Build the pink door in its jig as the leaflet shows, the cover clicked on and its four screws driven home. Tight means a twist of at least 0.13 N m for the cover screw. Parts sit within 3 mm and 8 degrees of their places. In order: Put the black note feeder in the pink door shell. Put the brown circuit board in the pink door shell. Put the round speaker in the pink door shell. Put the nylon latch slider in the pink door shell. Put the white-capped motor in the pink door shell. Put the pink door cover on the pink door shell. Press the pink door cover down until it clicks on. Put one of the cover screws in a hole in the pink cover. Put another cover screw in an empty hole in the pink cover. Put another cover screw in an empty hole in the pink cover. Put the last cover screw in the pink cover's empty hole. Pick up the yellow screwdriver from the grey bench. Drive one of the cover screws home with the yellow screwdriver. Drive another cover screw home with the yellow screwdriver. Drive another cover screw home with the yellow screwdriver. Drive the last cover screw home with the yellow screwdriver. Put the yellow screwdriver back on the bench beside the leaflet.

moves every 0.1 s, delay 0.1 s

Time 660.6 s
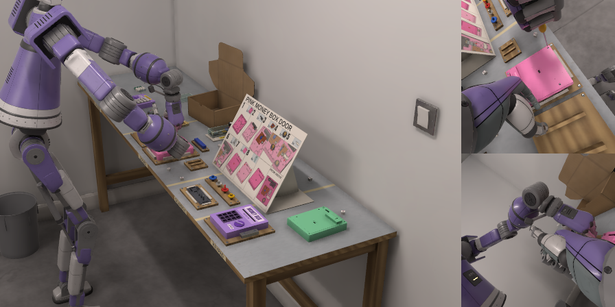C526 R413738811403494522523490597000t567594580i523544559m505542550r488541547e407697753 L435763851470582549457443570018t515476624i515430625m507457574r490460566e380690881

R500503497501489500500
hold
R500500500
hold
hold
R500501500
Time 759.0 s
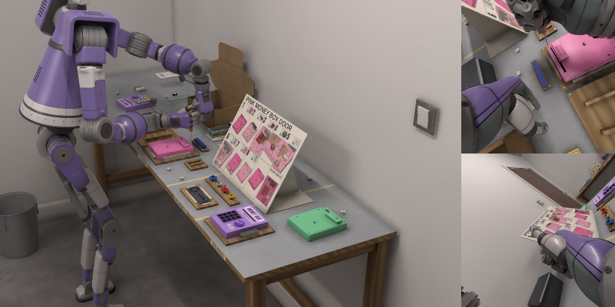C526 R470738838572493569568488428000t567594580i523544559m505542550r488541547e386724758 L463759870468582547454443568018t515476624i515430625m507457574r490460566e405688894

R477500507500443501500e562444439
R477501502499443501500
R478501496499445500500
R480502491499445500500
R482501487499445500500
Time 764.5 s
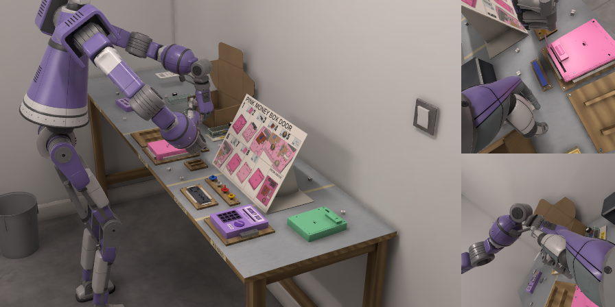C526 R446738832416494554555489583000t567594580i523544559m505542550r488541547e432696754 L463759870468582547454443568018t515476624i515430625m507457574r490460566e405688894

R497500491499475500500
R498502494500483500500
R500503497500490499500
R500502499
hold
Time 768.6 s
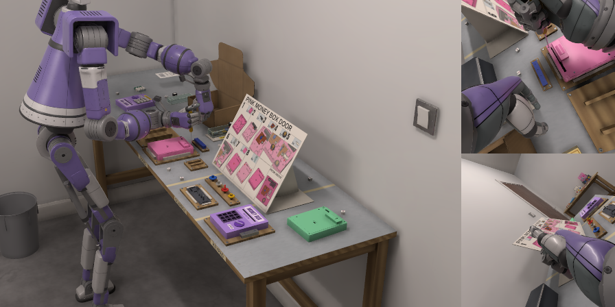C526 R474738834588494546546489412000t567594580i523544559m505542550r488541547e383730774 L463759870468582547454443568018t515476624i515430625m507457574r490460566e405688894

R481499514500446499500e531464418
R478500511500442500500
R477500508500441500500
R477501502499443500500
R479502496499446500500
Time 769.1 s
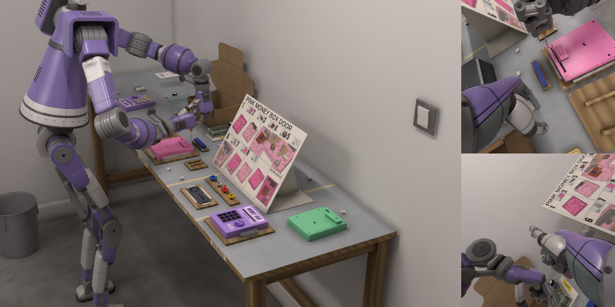C526 R459737842509492599599488490000t567594580i523544559m505542550r488541547e406707742 L463759870468582547454443568018t515476624i515430625m507457574r490460566e405688894

R480502491499446500500
R481501487498445500500
R483501485498446500500
R487502483498449501500
R490501484498455500500
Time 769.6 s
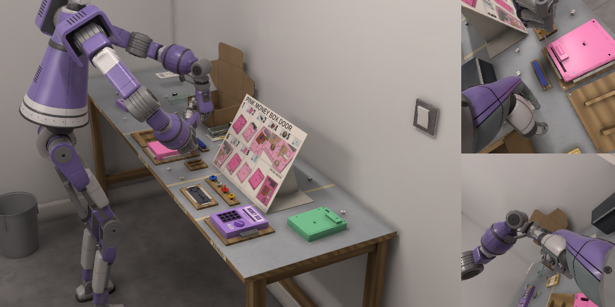C526 R447738834425493566566488574000t567594580i523544559m505542550r488541547e430695750 L463759870468582547454443568018t515476624i515430625m507457574r490460566e405688894

R495500487498465500500
R497501491499475500500
R498503495500483500500
R499503497500490500500
R500502499500495500500
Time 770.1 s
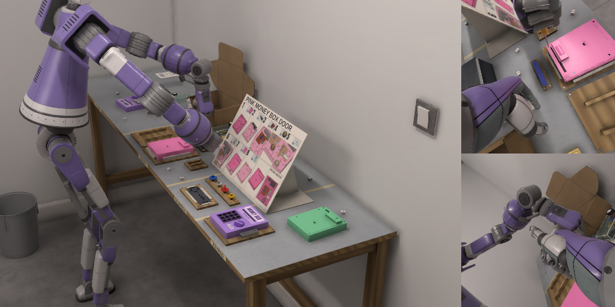C526 R444739828405494531531490594000t567594580i523544559m505542550r488541547e437698764 L463759870468582547454443568018t515476624i515430625m507457574r490460566e405688894

hold
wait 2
R499501500
R499503500
R498505499
R498505499500501499500
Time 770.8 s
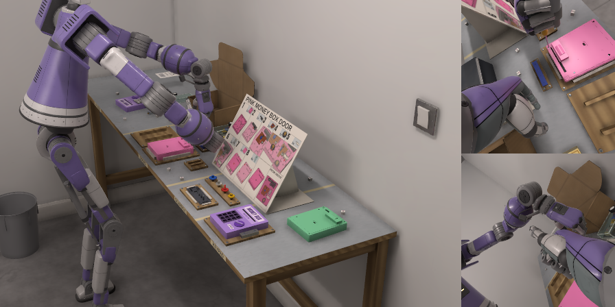C526 R444740828405494530530490595000t567594580i523544559m505542550r488541547e437699766 L463759870468582547454443568018t515476624i515430625m507457574r490460566e405688894

R499504502500507500500
R500504505500514501500
R502503507500521501500
R503503509500527501500e485495469
R505503511500531502500
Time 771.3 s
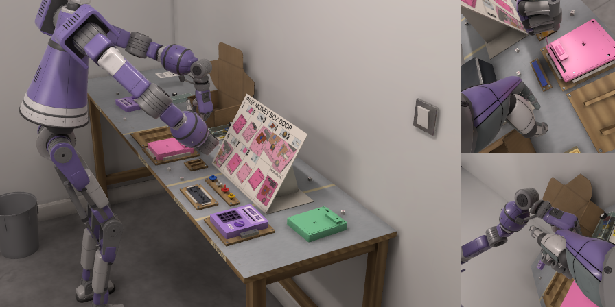C526 R445741831414496550550488586000t567594580i523544559m505542550r488541547e432697755 L463759870468582547454443568018t515476624i515430625m507457574r490460566e405688894

R507503512500535502500
R509503512501538502500
R511503510501539502500
R513504509501539502500
R514504508501540502500
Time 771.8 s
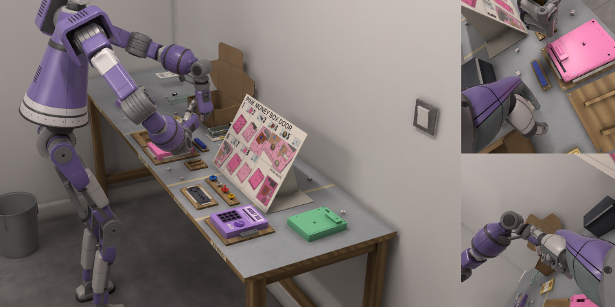C526 R451741839461495592591487539000t567594580i523544559m505542550r488541547e418699742 L463759870468582547454443568018t515476624i515430625m507457574r490460566e405688894

R515504505501540502500
R516504503501539502500
R516504501502539502500e450539519
R516504499502540502500e451540531
R516504496502541501500
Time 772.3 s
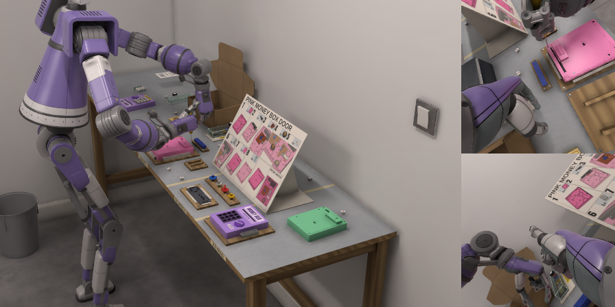C526 R462740841528494596595487471000t567594580i523544559m505542550r488541547e395716748 L463759870468582547454443568018t515476624i515430625m507457574r490460566e405688894

R516504494502542501500
R515504492502542501500
R514504490502542501500
R513504488502541500500e491518566
R510503488502537500500e502511558
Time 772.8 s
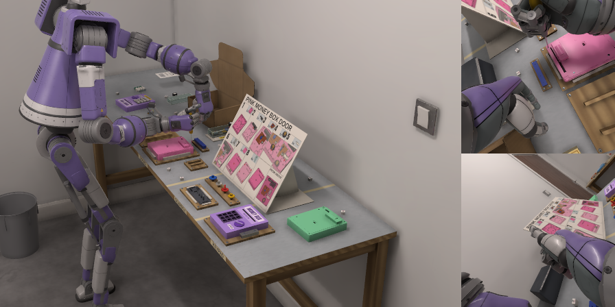C526 R472741837581494559558487419000t567594580i523544559m505542550r488541547e380729771 L463759870468582547454443568018t515476624i515430625m507457574r490460566e405688894

R505498492502523500500
R501494496502507499500
R497492502502488499500
R493495508501471499500
R487497512501456499500
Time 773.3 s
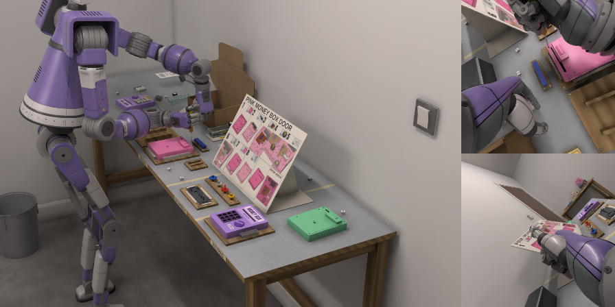C526 R474738834591494541540489409000t567594580i523544559m505542550r488541547e380731776 L463759870468582547454443568018t515476624i515430625m507457574r490460566e405688894

R482499514501446500500e532466415
R478499511500442500500e550452419
R476500507499442500500e563444437
R477501502499444500500e569442460
R479502496499446500500
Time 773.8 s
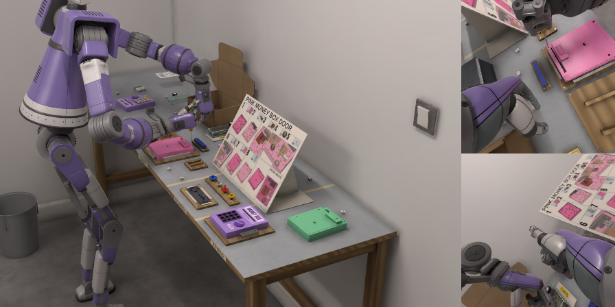C526 R462737841528492596595488471000t567594580i523544559m505542550r488541547e398713745 L463759870468582547454443568018t515476624i515430625m507457574r490460566e405688894

R481501491499446500500
R481501487499444500500
R484502484498446500500
R487502483498449500500
R490501485498456500500
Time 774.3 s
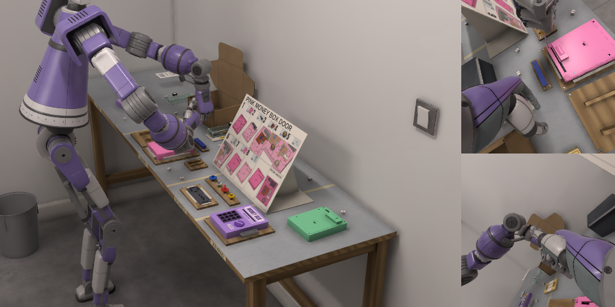C526 R449738836438493578578488561000t567594580i523544559m505542550r488541547e426695746 L463759870468582547454443568018t515476624i515430625m507457574r490460566e405688894

R494500487498465500500
R497501490499475500500
R498502494500483500500
R499503497500490500500
hold
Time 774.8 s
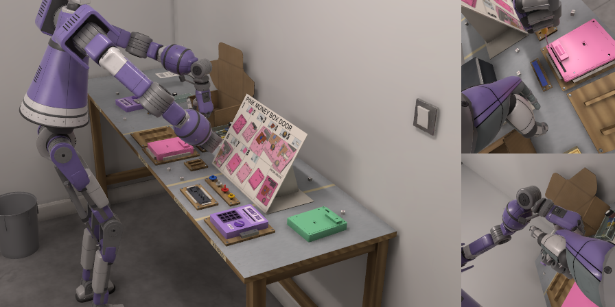C526 R444739828406494533534490594000t567594580i523544559m505542550r488541547e436697763 L463759870468582547454443568018t515476624i515430625m507457574r490460566e405688894

hold
hold
R500501500
R500503500
R499505499
R497506499501501500500
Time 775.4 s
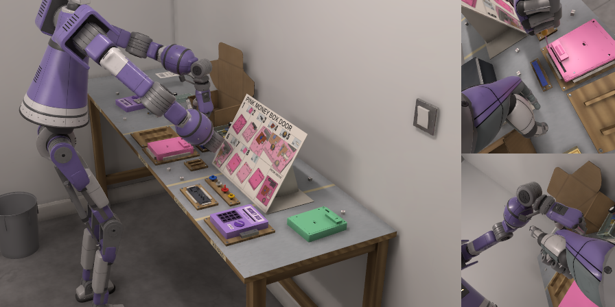C526 R444740828405494530530490595000t567594580i523544559m505542550r488541547e437699765 L463759870468582547454443568018t515476624i515430625m507457574r490460566e405688894

R498504502501506500500
R500504505500513500500
R502503508500521501500
R503503510500527502500
R505503511500532502500
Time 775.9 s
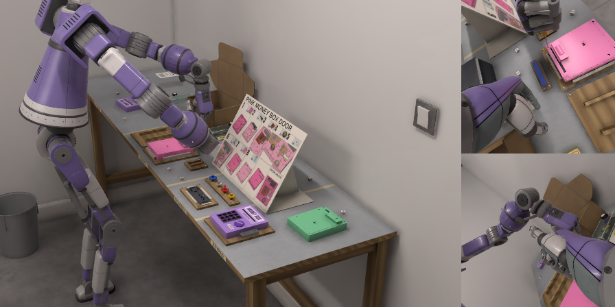C526 R445741831414496550551488585000t567594580i523544559m505542550r488541547e432697755 L463759870468582547454443568018t515476624i515430625m507457574r490460566e405688894

R507503512501535502500
R509503511501537502500e473503475
R511503511501539503500e471507479
R513504509501540503500
R513504507501539502500
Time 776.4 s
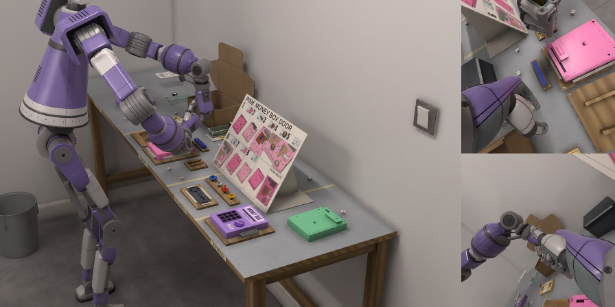C526 R452741839461494592591487538000t567594580i523544559m505542550r488541547e418699742 L463759870468582547454443568018t515476624i515430625m507457574r490460566e405688894

R514504505501540502500
R516504503501539502500
R516504501501539502500
R516504499502540502500
R516504496502540501500e449539546
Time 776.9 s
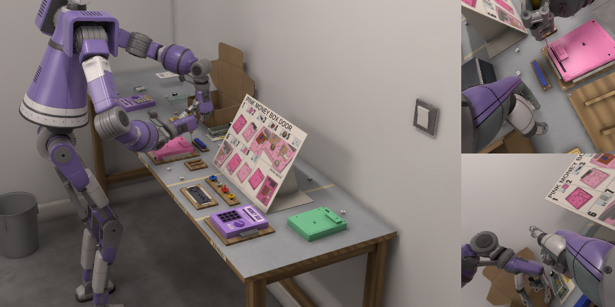C526 R461741842522495597596487477000t567594580i523544559m505542550r488541547e397713745 L463759870468582547454443568018t515476624i515430625m507457574r490460566e405688894

R515504494502541501500e457535556
R515504492502542501500e466529565
R514504490502542501500e482522566
R512504489502541500500e503515559
R510503488502535500500e518509546
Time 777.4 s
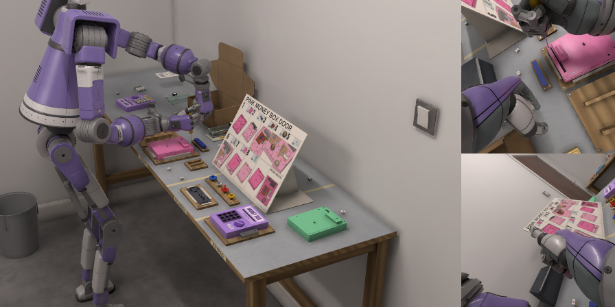C526 R473741836586494551550487415000t567594580i523544559m505542550r488541547e379731778 L463759870468582547454443568018t515476624i515430625m507457574r490460566e405688894

R506498491502522500500e517503525
R501494496502507499500e510499503
R497492502502488498500e501496477
R493494508501472499500
R487497512501456500500
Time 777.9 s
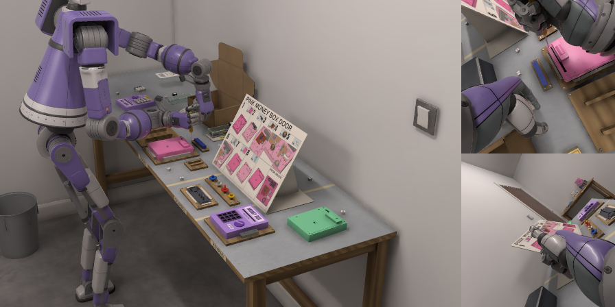C526 R474739834591494541540489409000t567594580i523544559m505542550r488541547e383730774 L463759870468582547454443568018t515476624i515430625m507457574r490460566e405688894

R482498514501446499500
R477500511500441499500
R476500508499441500500e561443439
R477501502499444501500e566442461
R479501496499445500500
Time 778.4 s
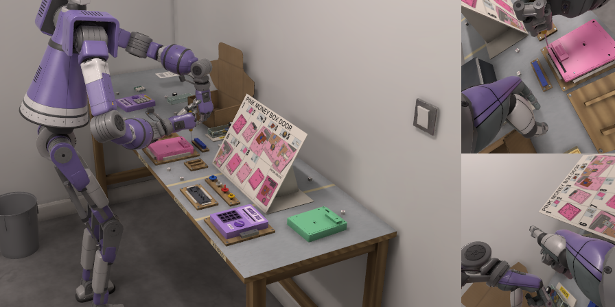C526 R461737842518492598597488481000t567594580i523544559m505542550r488541547e407706742 L463759870468582547454443568018t515476624i515430625m507457574r490460566e405688894

R481501491499446500500
R482501487499444500500
R484501485498446500500
R486501484498449500500
R490501485498457500500
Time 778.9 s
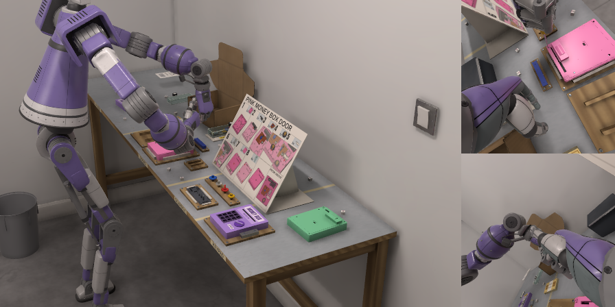C526 R448738835431493572572488568000t567594580i523544559m505542550r488541547e430695750 L463759870468582547454443568018t515476624i515430625m507457574r490460566e405688894

R494500487499465500500
R497501491499475500500
R499503494500483500500
R499503496500490500500
hold
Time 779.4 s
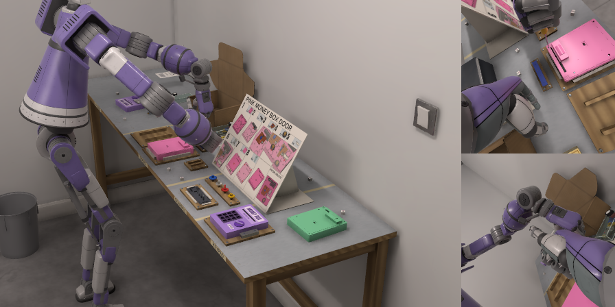C526 R444739828405493531532489594000t567594580i523544559m505542550r488541547e437698764 L463759870468582547454443568018t515476624i515430625m507457574r490460566e405688894

hold
hold
hold
R500502500
R500504500
R498505500
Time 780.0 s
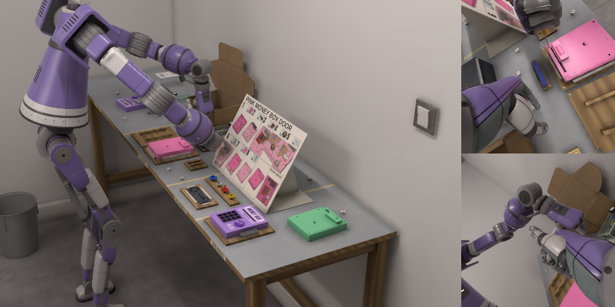C526 R444740828405494530531489595000t567594580i523544559m505542550r488541547e437698765 L463759870468582547454443568018t515476624i515430625m507457574r490460566e405688894

R497505500
R499504502500506500500
R500504505500514500500
R502504507500522501500
R503503509500527502500
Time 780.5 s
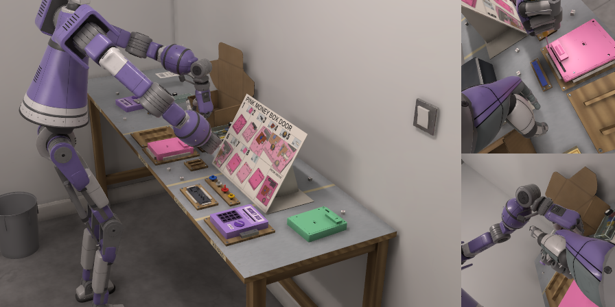C526 R444741829408495538539488591000t567594580i523544559m505542550r488541547e436698762 L463759870468582547454443568018t515476624i515430625m507457574r490460566e405688894

R505503511500531502500
R507503512501535502500
R509503512501538502500e473503474
R511503511501540503500e471507479
R512503510501538503500
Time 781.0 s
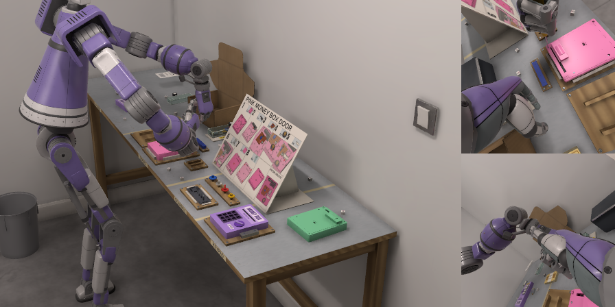C526 R449741838448495585585487551000t567594580i523544559m505542550r488541547e422697744 L463759870468582547454443568018t515476624i515430625m507457574r490460566e405688894

R512504508501535502500
R511504506501529502500
R509503504501522503500
R505503502501513502500
R501503500
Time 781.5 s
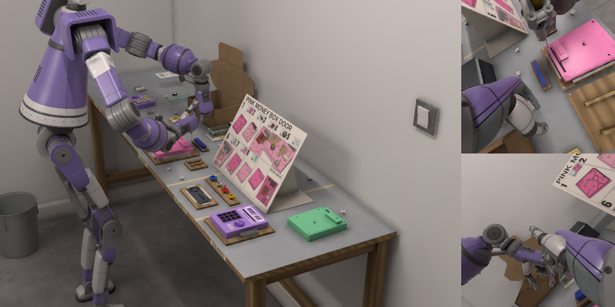C526 R457741842496495600599488503000t567594580i523544559m505542550r488541547e409705742 L463759870468582547454443568018t515476624i515430625m507457574r490460566e405688894

hold
hold
R503503501502508502500
R506503501502515502500
R508503501502522501500
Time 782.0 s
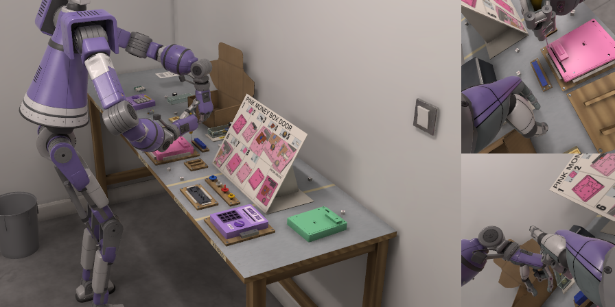C526 R459741842505495600599488495000t567594580i523544559m505542550r488541547e405708742 L463759870468582547454443568018t515476624i515430625m507457574r490460566e405688894

R511503500502527500500
R512503499502530501500
R512503497502530501500e465530533
R512503496502530501500e469527538
R511504495502530501500e473525543
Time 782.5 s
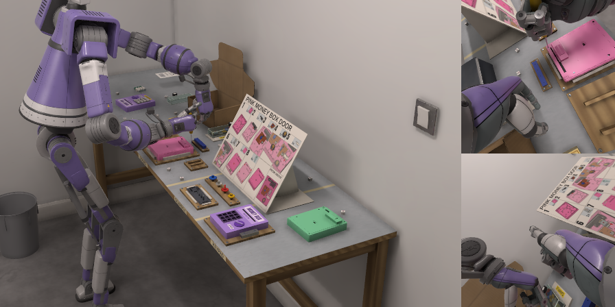C526 R466741841546495589588488454000t567594580i523544559m505542550r488541547e390720752 L463759870468582547454443568018t515476624i515430625m507457574r490460566e405688894

R510503494502530500500
R510503493502530500500
R509503491502530500500
R508504491502529500500e503510544
R507503492502526499500e515506534
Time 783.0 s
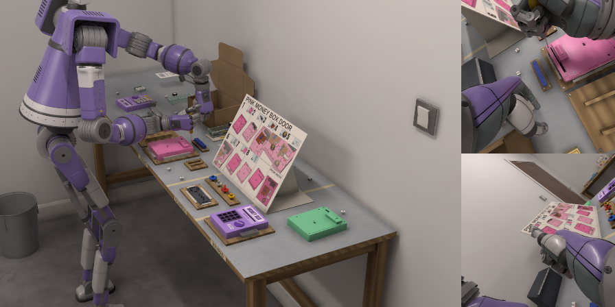C526 R473741835587495549549488413000t567594580i523544559m505542550r488541547e379731779 L463759870468582547454443568018t515476624i515430625m507457574r490460566e405688894

R505503493502520499500e516503525
R502503495502512499500e509501516
Re504500508
hold
hold
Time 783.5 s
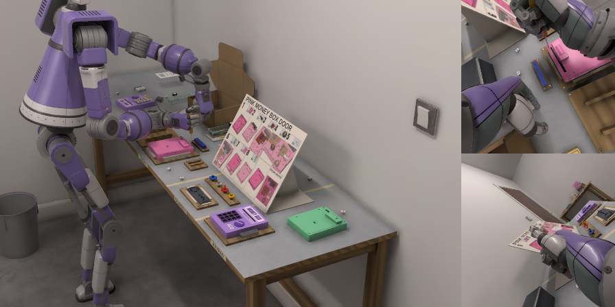C526 R475741832596494528527488405000t567594580i523544559m505542550r488541547e383732785 L463759870468582547454443568018t515476624i515430625m507457574r490460566e405688894

R500498499e503500498
R499494499502499499500e504499491
R497492503501487499500e504496472
R493494509501471499500e506489450
R487497512500456499500e515477428
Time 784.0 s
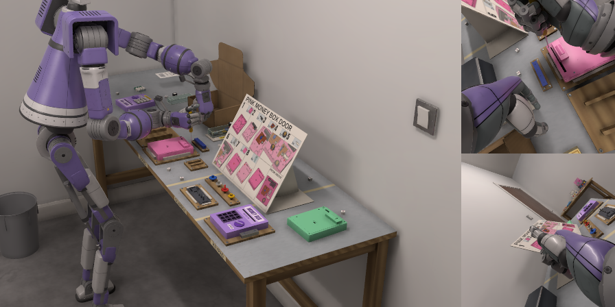C526 R475739833594494535534489407000t567594580i523544559m505542550r488541547e385731779 L463759870468582547454443568018t515476624i515430625m507457574r490460566e405688894

R482498514500446499500e530462420
R478500511500441500500e545449425
R477501506500442500500e554444444
R477502501499444500500e557445465
R479501496499446501500e556451484
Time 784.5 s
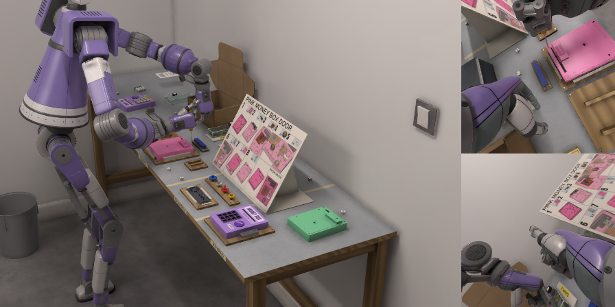C526 R461738842518492598597488481000t567594580i523544559m505542550r488541547e408706742 L463759870468582547454443568018t515476624i515430625m507457574r490460566e405688894

R481501491499447500500e551461500
R482501487499446500500
R484502485498446500500
R487501484498449500500
R490501484498455500500
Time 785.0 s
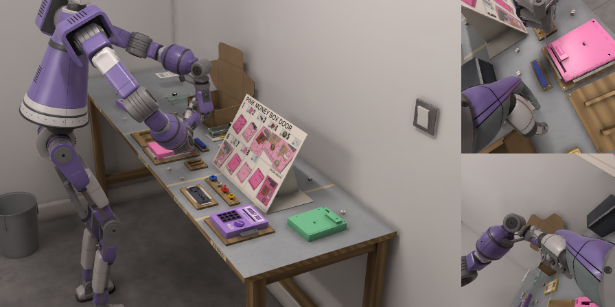C526 R448738835431493573573488568000t567594580i523544559m505542550r488541547e430695750 L463759870468582547454443568018t515476624i515430625m507457574r490460566e405688894

R494500487498465500500
R497501491499475500500
R498503494500483500500
R499504497500490499500
R499502499
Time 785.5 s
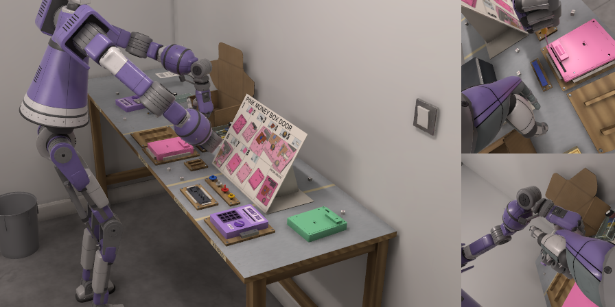C526 R444739828405494532532490594000t567594580i523544559m505542550r488541547e438697764 L463759870468582547454443568018t515476624i515430625m507457574r490460566e405688894

hold
hold
hold
R501501500
R500503500
R498505499
